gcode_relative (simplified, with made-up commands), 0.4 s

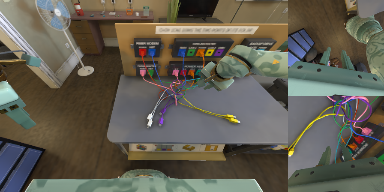R 509 -293 129, 46 -8 -89, 69 65 30, 34. L 272 317 233, -17 12 -98, -58 -81 0, 34. Base. Head 0 51. Camera 154 0 479, 63 0 -78, 0 -100 0

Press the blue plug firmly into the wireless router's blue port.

T1 G91 G1 X15.4 Y11.2 Z81.2 A-4.9 B0.8 C11.9 S34.0
